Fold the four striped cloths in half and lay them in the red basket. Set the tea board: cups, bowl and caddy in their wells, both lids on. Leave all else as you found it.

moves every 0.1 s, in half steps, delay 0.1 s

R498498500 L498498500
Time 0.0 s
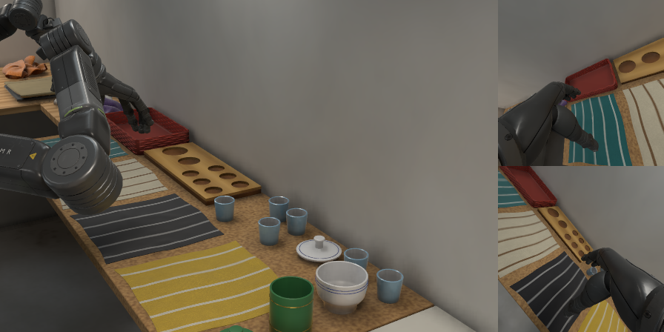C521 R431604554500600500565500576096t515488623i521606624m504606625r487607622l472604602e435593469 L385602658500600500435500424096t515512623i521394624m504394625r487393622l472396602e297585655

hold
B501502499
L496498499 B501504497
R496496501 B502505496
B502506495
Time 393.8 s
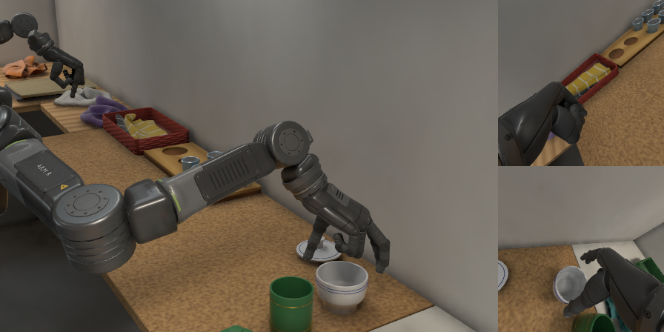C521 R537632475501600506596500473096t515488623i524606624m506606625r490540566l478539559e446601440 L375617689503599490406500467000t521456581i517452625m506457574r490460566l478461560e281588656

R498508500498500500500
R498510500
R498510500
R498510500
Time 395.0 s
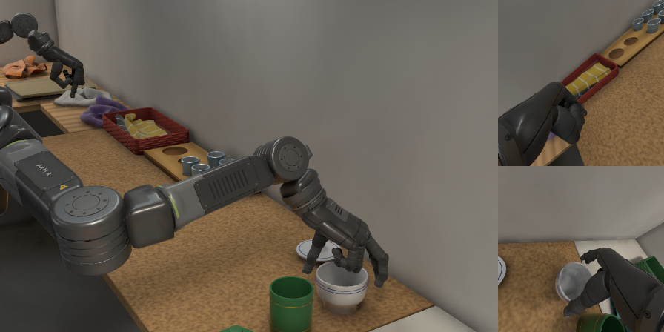C521 R537639475501600505596500473096t515488623i524606624m506606625r490540566l478539559e445601439 L375617689503599490406500467000t521456581i517452625m506457574r490460566l478461560e281588656

R498510500
R498508500
R498508500
hold
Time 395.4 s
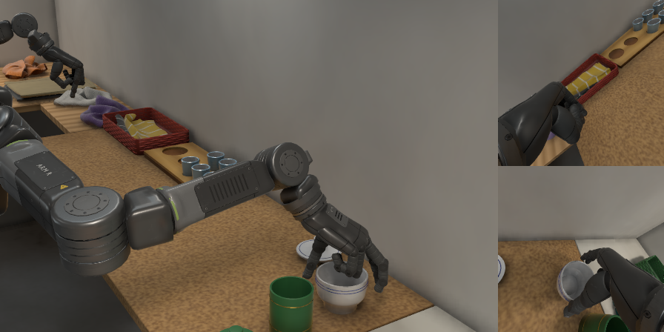C521 R537642475501600505596500473096t515488623i524606624m506606625r490540566l478539559e445601439 L375617689503599490406500467000t521456581i517452625m506457574r490460566l478461560e281588656

hold
hold
Rt500504501i500491501m500494500
hold
Rt500507501i500492501m500494500
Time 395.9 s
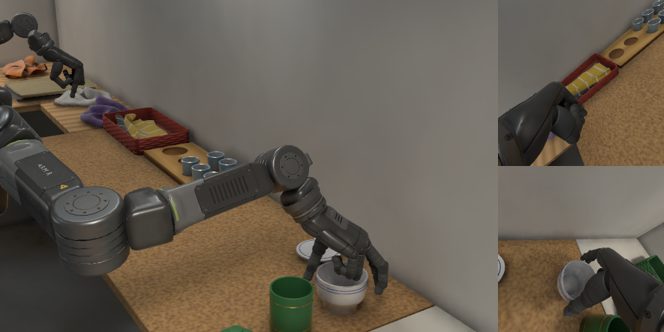C521 R537642475501600505596500473096t515490624i524600625m506603625r490540566l478539559e445601439 L375617689503599490406500467000t521456581i517452625m506457574r490460566l478461560e281588656

Rt500507500i500494500m500494500
Ri500494500m500494500
Rt500505500i500495500m500494500
Rt500501500i500499500m500494500
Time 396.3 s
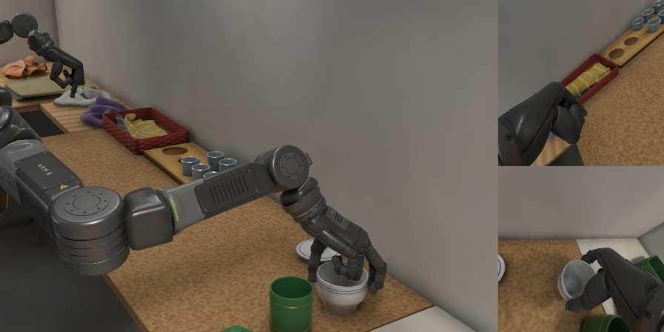C521 R537642475501600505596500473082t515497624i524592625m506595625r490540566l478539559e445601439 L375617689503599490406500467000t521456581i517452625m506457574r490460566l478461560e281588656

Rm500494500
Rm500495500
Rt500506501i500497501m500499501
Rt500514501i500494500m500497500r500501498l501500499
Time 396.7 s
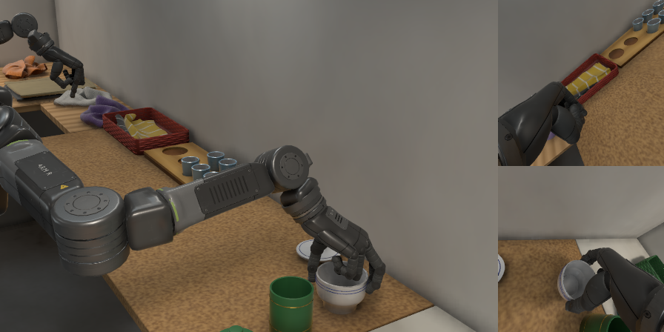C521 R537642475501600505596500473079t516497624i524592625m506591625r490540566l478539559e445601439 L375617689503599490406500467000t521456581i517452625m506457574r490460566l478461560e281588656

Rt500520501i499491501m500493500r500500497l501500497
Rt500521500i499490500m500491499
Ri499489500m500490499r500500497l501500497
Rr500500497
Rr500500497l501501498
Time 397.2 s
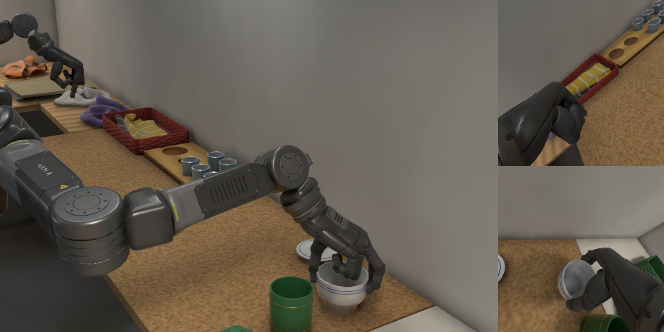C521 R537642475501600505596500473076t515500624i524591625m506591625r490540561l479540555e445601439 L375617689503599490406500467000t521456581i517452625m506457574r490460566l478461560e281588656

Rr500500497l500500498
hold
R498484502r500501497l500500498
R498466502e502504502
R493448511e507502506
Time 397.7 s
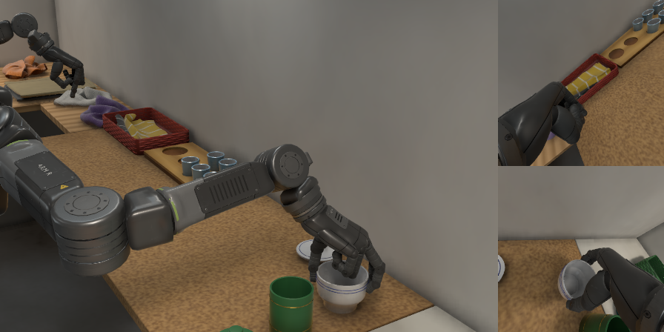C521 R537640475501600505596500473076t515500624i524591625m506591625r490540558l479540552e445601439 L375617689503599490406500467000t521456581i517452625m506457574r490460566l478461560e281588656

R487442520t501519500r500501499l500501499
R477444540
R468452558
R461462573500498500500t501519501r500501499l500501499
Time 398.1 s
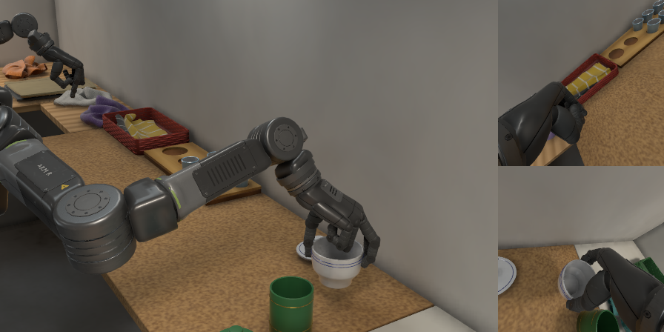C521 R533629483502600505596500473076t515500624i524591625m506591625r490541557l478541552e447600440 L375617689503599490406500467000t521456581i517452625m506457574r490460566l478461560e281588656

R460472575500496500500
R461480573
R464484570
R462486569502498500500
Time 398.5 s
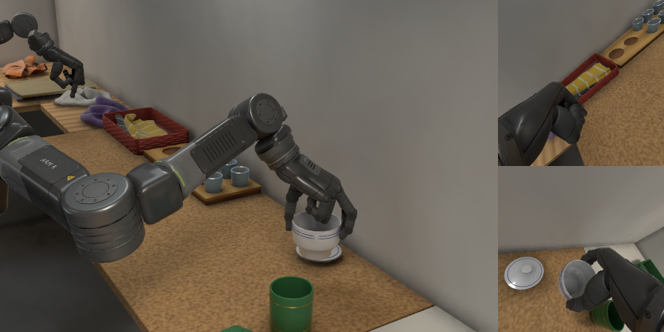C521 R526626496502600505597500475076t515500624i524591625m506591625r490542556l478541551e450596442 L375617689503599490406500467000t521456581i517452625m506457574r490460566l478461560e281588656

R462488569
R462490569500496500500
R461490571
R461490573
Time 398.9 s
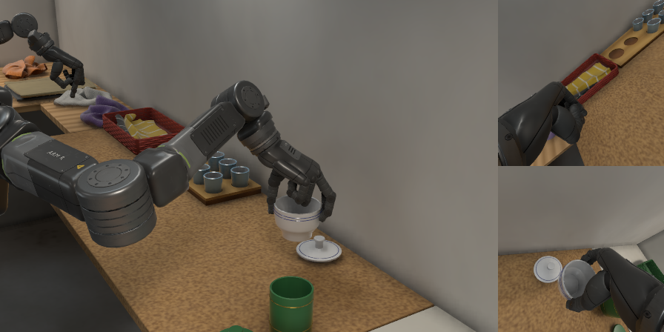C521 R518624511502600505597499477076t515500624i524591625m506591625r490542556l478541551e454592446 L375617689503599490406500467000t521456581i517452625m506457574r490460566l478461560e281588656

R461490573500498500500
R461492573
R461492573502496500500e528466539
R463492574e530460542 Le498494500
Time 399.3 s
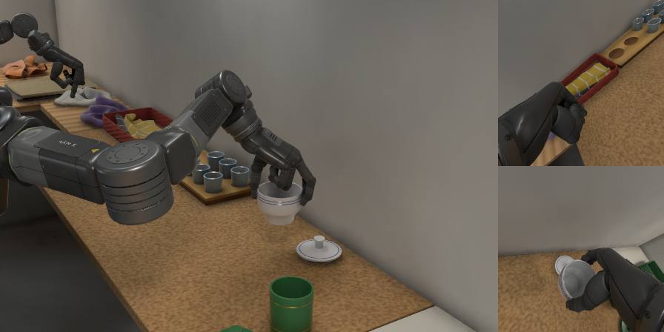C521 R512624524502600505598499478076t515500624i524591625m506591625r490542556l478541551e460587453 L375617689503599490406500467000t521456581i517452625m506457574r490460566l478461560e281588655

R463492572e528458549
R461494573500498500500e529458554
R461494573500496500500
R463492574
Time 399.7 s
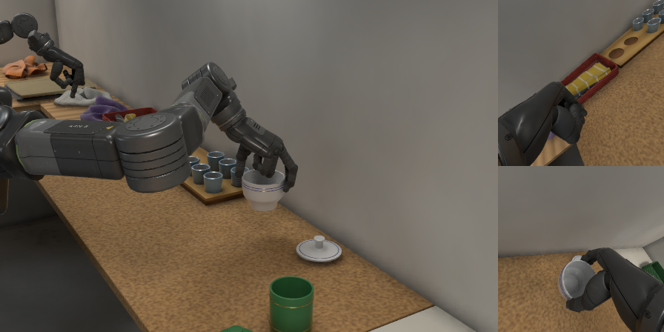C521 R504623541502600505598499480076t515500624i524591625m506591625r490542556l478541551e465579463 L375617689503599490406500467000t521456581i517452625m506457574r490460566l478461560e281588656

R463494572500496502500t502520500r499501499
R463496572
R463498572
R465496572502496500500
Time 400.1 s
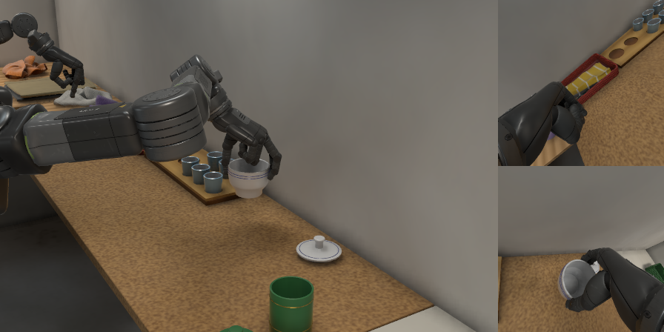C521 R498623553501600505598500481076t516500624i524591625m506591625r490543556l478541551e470572476 L374617689503599490406500467000t521456581i517452625m506457574r490460566l478461560e281588655

R465496572
R465494572502496500500
R463496572500496500500e507472577
R465496572500496498500
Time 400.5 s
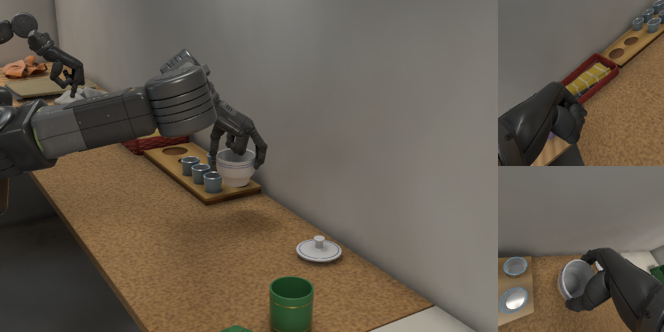C521 R491622568501600505599500484076t516500624i524591625m506591625r490543556l478541551e472568490 L374617689503599490406500467000t521456581i517452625m506457574r490460566l478461560e281588655

R465496572500496498500
R467496573502496500500
R468496571502496500500t500519500
R467496573500496500500
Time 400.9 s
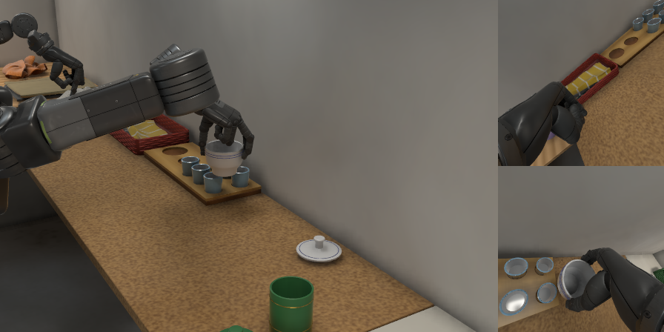C521 R484622584501600505599500487076t516500624i524591625m506591625r490543556l478541551e472564505 L374617689503599490406500467000t521456581i517452625m506457574r490460566l478461560e281588655

R465498572500496500500
R467496573500496500500
R467496573502496500500
R468498571502496500500e480492571
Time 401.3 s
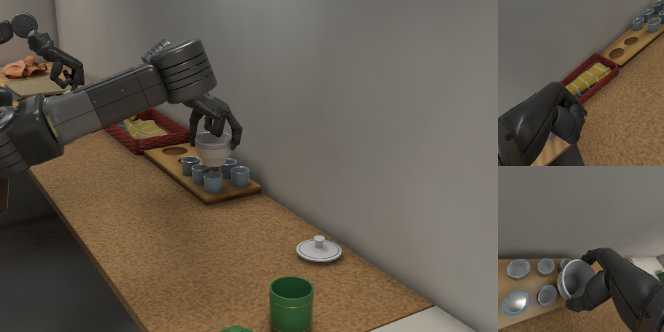C521 R477622599500600505599500489076t516500624i524591625m506591625r490543556l478541551e470563520 L374617689503599490406500467000t521456581i517452625m506457574r490460566l478461560e281588655

R468498571502496500500
R468496571500496498500
R467496573500496500500
R469498575502496500500
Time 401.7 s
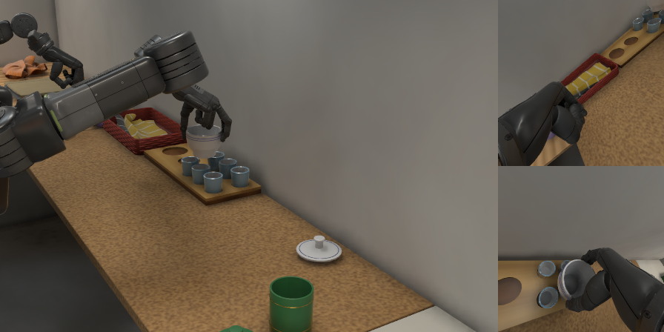C521 R471622611501600505600500491076t516500624i524591625m506591625r490543556l478541551e465563535 L374617689504599490406500467000t521456581i517452625m506457574r490460566l478461560e281588655

R468500579502496500500
R468502579
R468502579500496498500t499519501i499489501
R471504573
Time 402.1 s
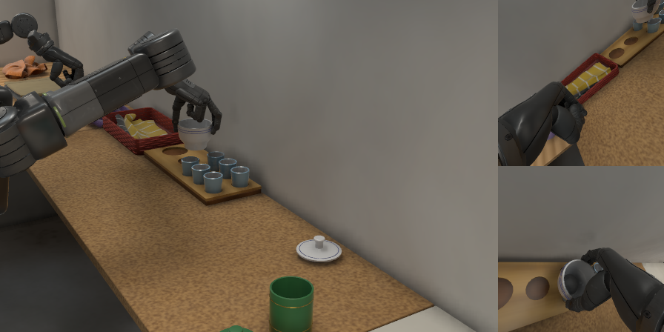C521 R465623627500600505600500494076t516500624i524591625m506591625r490543556l478541551e457565549 L374617689503599490406500467000t521456581i517452625m506457574r490460566l478461560e281588655

R473510564502496500500
R477528546502498500500
R483548529
R491556512
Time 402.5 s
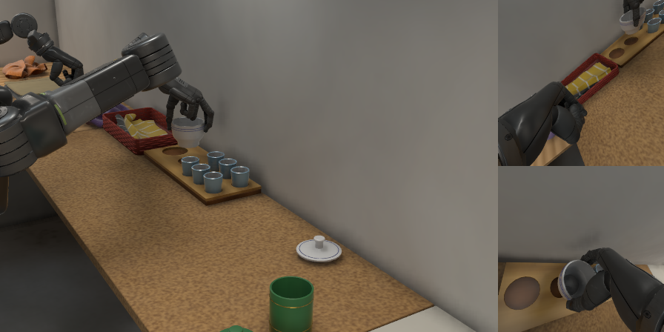C521 R461628638500600505600500495076t515500624i524591625m506591625r490543556l478541551e450570559 L374617689504599490406500467000t521456581i517452625m506457574r490460566l478461560e281588655

R497548503
R500526498
hold
hold
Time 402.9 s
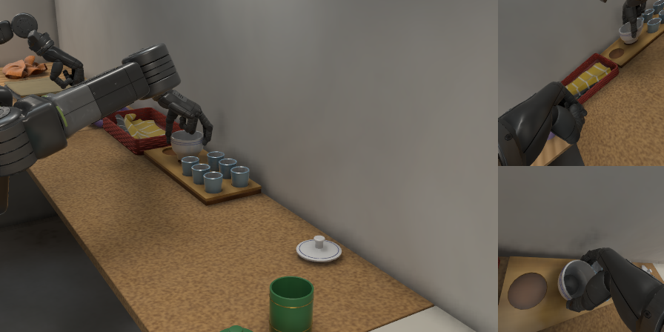C521 R460635639500600505600500495076t515500624i524591625m506591625r490543556l478541551e450573560 L374617689504599490406500467000t521456581i517452625m506457574r490460566l478461560e281588655

hold
Rt502520500
R501498496
R501498494
hold
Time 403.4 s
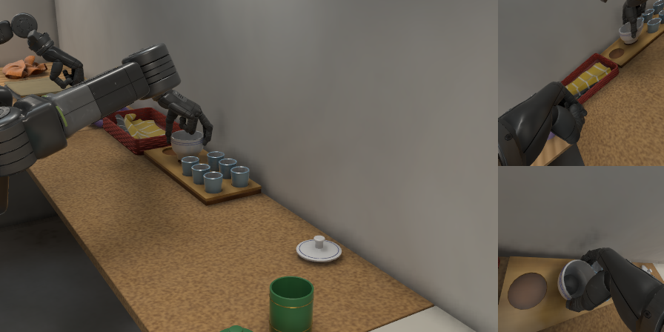C521 R460635638500600505600500495076t516500624i524591625m506591625r490543556l478541551e451573560 L374617689504599490406500467000t521456581i517452625m506457574r490460566l478461560e281588655

hold
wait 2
R503500497
R505502497
R505506497
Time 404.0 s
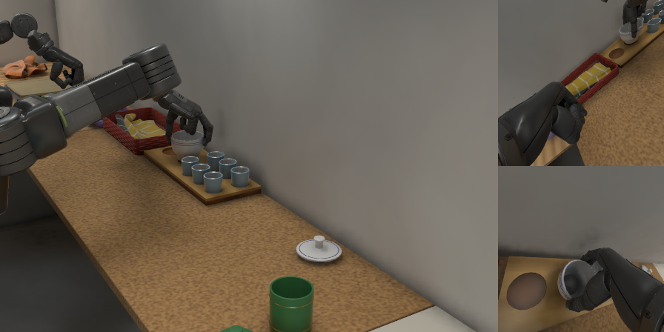C521 R461636638500600505600500495076t516500624i524591625m506591625r490543556l478541551e451573560 L374617689504599490406500467000t521456581i517452625m506457574r490460566l478461560e281588655

R502508498
R500512498
R500510498
R498510498
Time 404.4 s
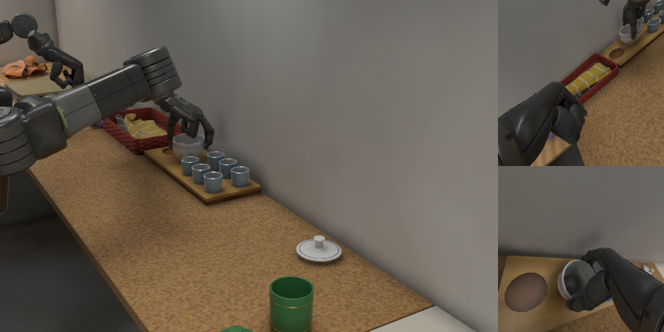C521 R461638638500600505600500495076t516500624i524591625m506591625r490543556l478541551e451575560 L374617689504599490406500467000t521456581i517452625m506457574r490460566l478461560e281588655

R498506498
R498504498
hold
R500498498
hold
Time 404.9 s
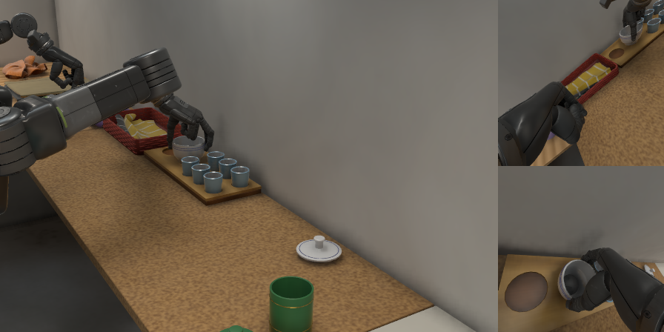C521 R461639639501600505600500495076t516500624i524591625m506591625r490543556l478541551e451575560 L374617689504599490406500467000t521456581i517452625m506457574r490460566l478461560e281588655

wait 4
Rt500516500i499490500m501492499
R501498496t500507501i499496500m500497500
Rt500499500i500501500m500501500
hold
Rt500499500i500502500m500502500
Rt500499500i500502500m500502500
Rt500496500i500505500m500505500r500500501
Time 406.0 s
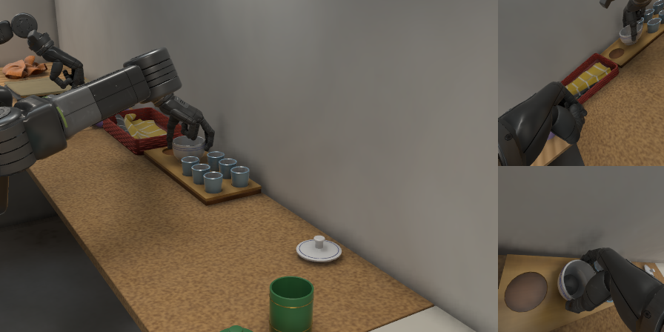C521 R461639638500600505600500495081t516497624i524593625m506593625r490543556l478541551e451575560 L374617689504599490406500467000t521456581i517452625m506457574r490460566l478461560e281588655

Rt500494500i500505500m500508500r500499502l500499501
Ri500506500r500498506l501498505
Rt500499500r500499504l500499504
Rr500499506l501499506
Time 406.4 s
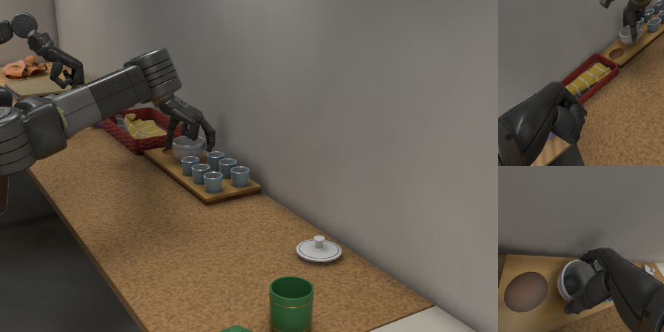C521 R461639638500600505600500495095t515491624i524601625m506601625r490541560l478540555e451575560 L374617689504599490406500467000t521456581i517452625m506457574r490460566l478461560e281588655

Rr500499505
Rl501499504
Rr500500502l500500502
Rl500500501
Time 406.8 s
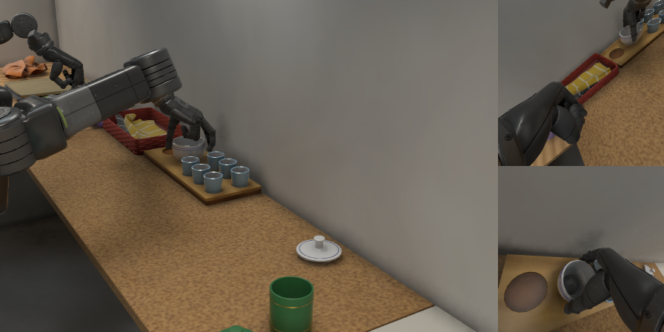C521 R461639638500600505600500495094t516492624i524601625m506601625r490540566l478539560e451575560 L374617689504599490406500467000t521456581i517452625m506457574r490460566l478461560e281588655

hold
R498494498
R498484498
R498470498
R498458498
R499454496
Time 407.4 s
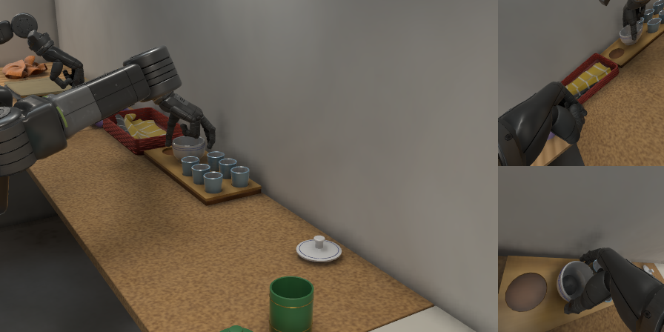C521 R461636639500600505600500495094t516492624i524601625m506601625r490540566l478539560e451573560 L374617689504599490406500467000t521456581i517452625m506457574r490460566l478461560e281588655

R501456494
R501464486
R503468470
R501474459
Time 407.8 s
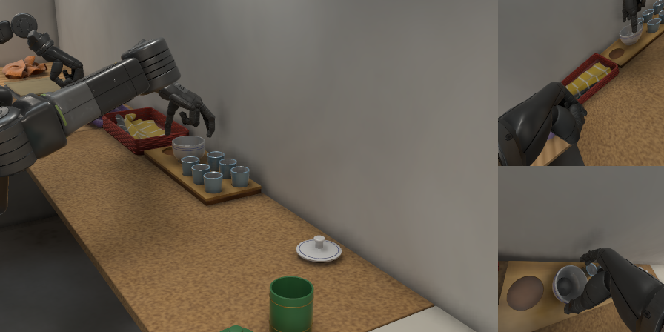C521 R461628637500600505600500495094t516492624i524601625m506601625r490540566l478539560e452569557 L374617689504599490406500467000t521456581i517452625m506457574r490460566l478461560e281588655

R501480457
R501488467
R502494482
hold
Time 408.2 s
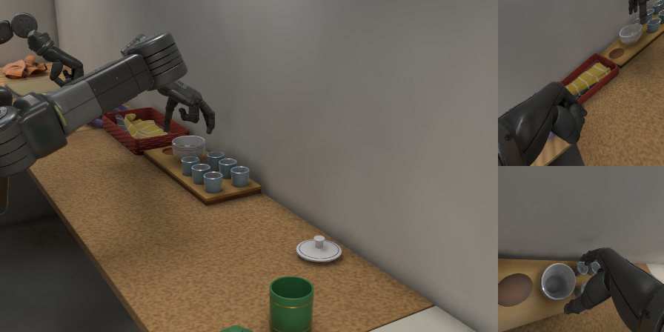C521 R462625630500600506600500495094t516492624i524601625m506601625r490540566l478539560e455566552 L374617689504599490406500467000t521456581i517452625m506457574r490460566l478461560e281588655

hold
R503496478t499505500i500495500m500495500
R510496457500502500500
R518492430500504500500t500504501i500499500m500499500
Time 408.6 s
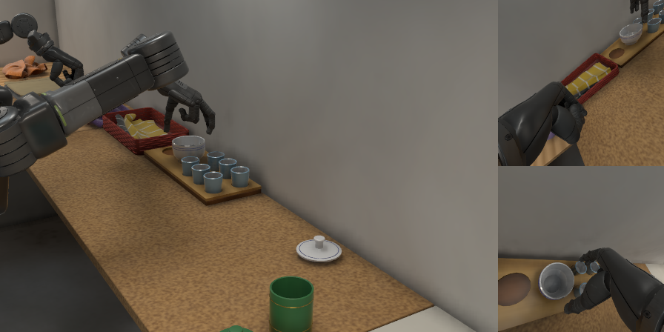C521 R462625628500600505600500495088t515495624i524598626m506598625r490540566l478539560e457565549 L374617689504599490406500467000t521456581i517452625m506457574r490460566l478461560e281588655

R522492413500506500500t500510501i499497500m500496500r500500499l500500499
R524492403500506502500t500501500i500499500m500499500r500500501l501500500
R524492403500506502500i500499500r500500501
R524492403
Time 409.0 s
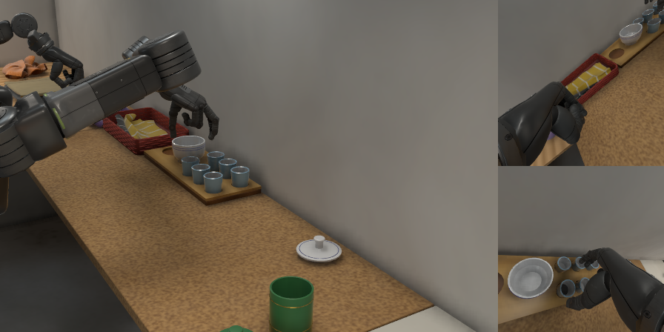C521 R466624612500600506600500492080t515501625i524595626m506595625r490540566l479539559e465563534 L374617689504599490406500467000t521456581i517452625m506457574r490460566l478461560e281588655

R524494403498504500500
R526494401498506500500t500499500
R526494401
R526494403500506502500
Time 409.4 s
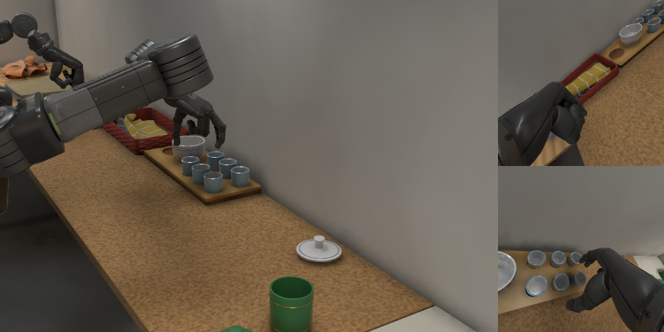C521 R472623591501600505599500488083t515498624i524596626m506596625r490540566l479539560e470563517 L374617689504599490406500467000t521456581i517452625m506457574r490460566l478461560e281588655

R526494401
R526494401500506500500e506504403
R526494403
R526496405498506500500
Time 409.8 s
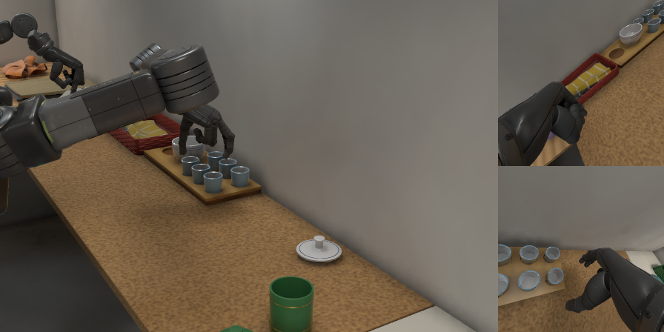C521 R477622572501600506599500485083t515498624i524596626m506596625r490540566l479539560e472564498 L374617689504599490406500467000t521456581i517452625m506457574r490460566l478461560e281588655

R526498403
R528496404498504500500
R528496404500504500500
R528496404500506500500
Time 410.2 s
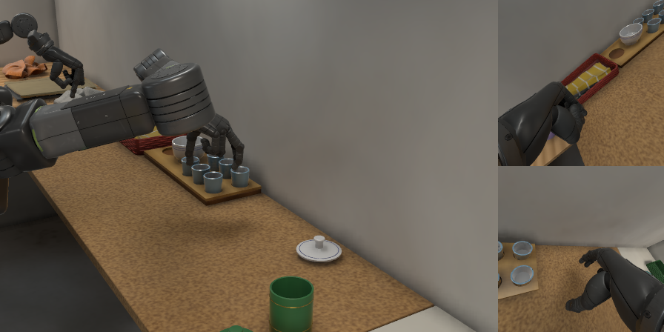C521 R482621554501600505598500482083t515498624i524596626m506596625r490540566l479539560e470571478 L374617689504599490406500467000t521456581i517452625m506457574r490460566l478461560e281588655

R528498402
R527498406500504500500
R527498406500504500500
R528498404498506500500
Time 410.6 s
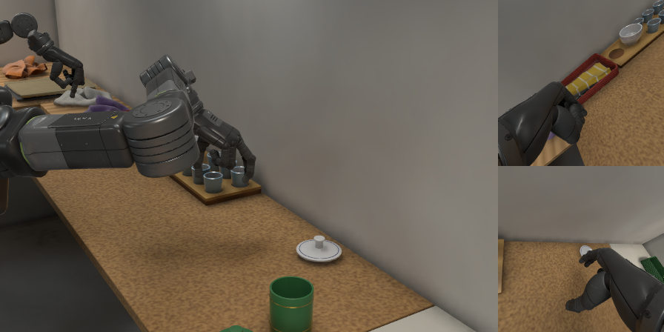C521 R487621538501600506598500480083t515498624i524596626m506596625r490540566l479539560e463581459 L374617689504599490406500467000t521456581i517452625m506457574r490460566l478461560e281588655

R528498404
R528498404500504500500
R528498404500504500500
R528500402500504500500e442566448
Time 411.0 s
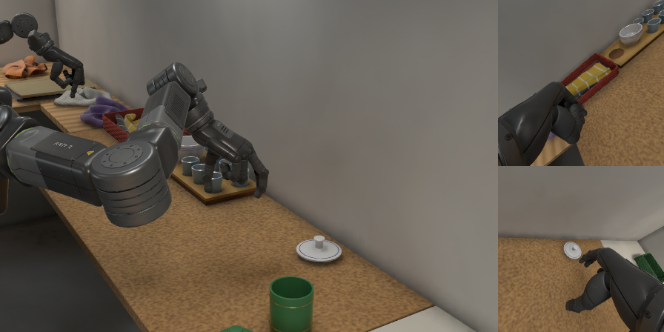C521 R494621517501600505597501476083t515498624i524596626m506596625r490540566l479539560e453593445 L374617689504599490406500467000t521456581i517452625m506457574r490460566l478461560e281588656

R528500402498504500500e446566459
R528500404500504500500
R528500404500504500500
R528502402500504500500
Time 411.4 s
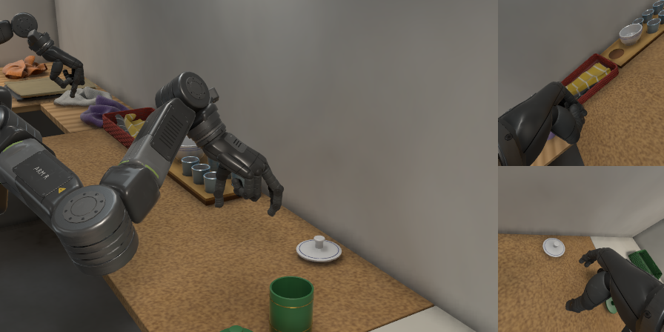C521 R499621498500600505597501474083t515498624i524596626m506596625r490540566l479539560e442605438 L374617689504599490406500467000t521456581i517452625m506457574r490460566l478461560e281588655

R530502404498504500500
R531502409498504498500e464534488
R531502409498504498500e467534491
R533502409500504498500
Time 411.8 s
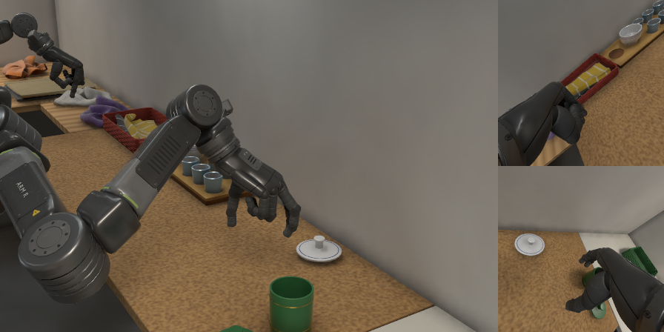C521 R505622482501600505596501472083t515498624i524596626m506596625r490540566l479539560e434612434 L374617689504599490406500467000t521456581i517452625m506457574r490460566l478461560e281588656

R532504413500504500500
R534512415500504500500e479512493
R532520421498504500500e482514496
R527526436498504500500e484514496
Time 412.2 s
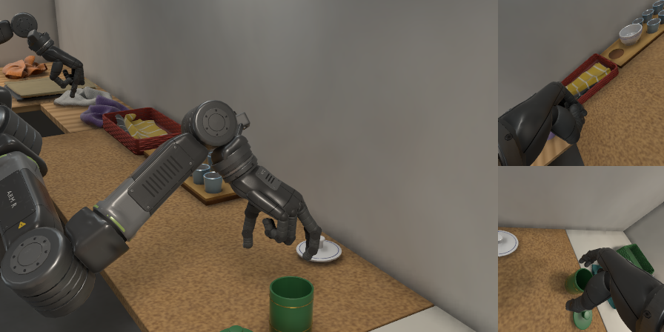C521 R512624465501600505595501470083t515498624i524596626m506596625r490540566l479539560e430615433 L374617689504599490406500467000t521456581i517452625m506457574r490460566l478461560e281588655

R521524453
R512516474500502498500
hold
hold
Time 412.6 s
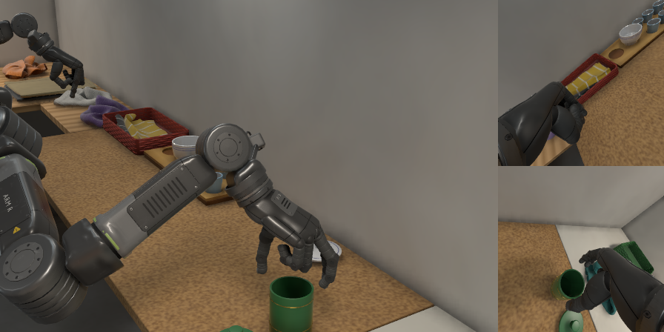C521 R515628456501600505595501468083t515498624i524596626m506596625r490540566l479539560e428616432 L374617688503599490406500467000t521456581i517452625m506457574r490460566l478461560e281588656

hold
hold
hold
R499498504
hold
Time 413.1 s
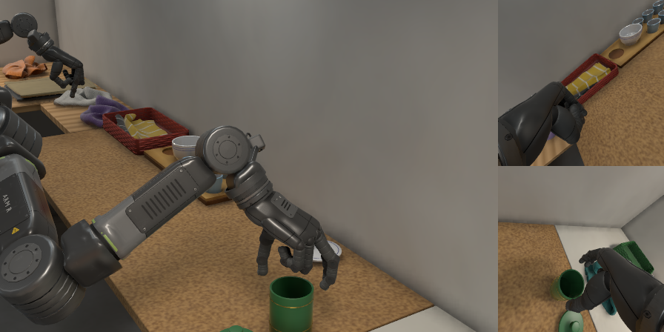C521 R515628456501600505595500468083t515498624i524596626m506596625r490540566l479539560e428616432 L374617689504599490406500467000t521456581i517452625m506457574r490460566l478461560e281588656

R499498504
hold
R498498502
hold
hold
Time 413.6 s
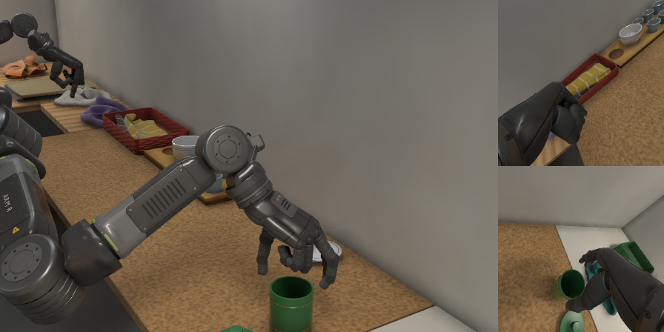C521 R515628457502600505595500468083t515498624i524596626m506596625r490540566l479539560e428616432 L374617689504599490406500467000t521456581i517452625m506457574r490460566l478461560e281588656

R500502500
R500508502
R498510502
R498510502
R498510500
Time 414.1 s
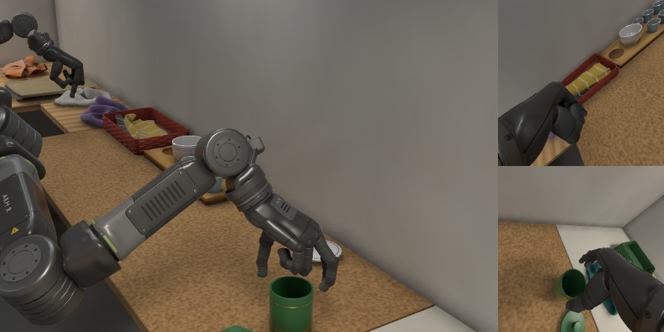C521 R515630457502600505595500468083t515498624i524596626m506596625r490540566l479539560e427616432 L374617689503599490406500467000t521456581i517452625m506457574r490460566l478461560e281588656

R500512500
R500512500
R500512500e496508501
R498510500e497512503
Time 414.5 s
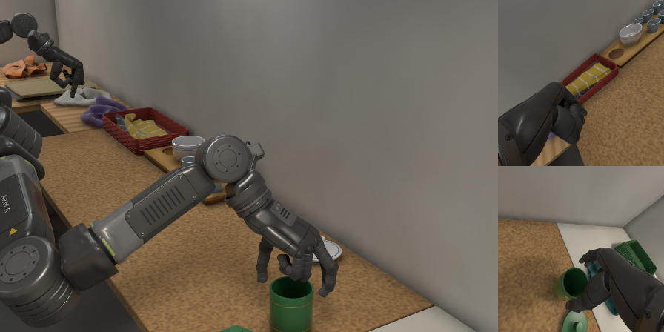C521 R515633457501600505595500468083t515498624i524596626m506596625r490540566l479539560e426617432 L374617689504599490406500467000t521456581i517452625m506457574r490460566l478461560e281588656

R498510500e496508501
R498510502
R500510502
R500510502
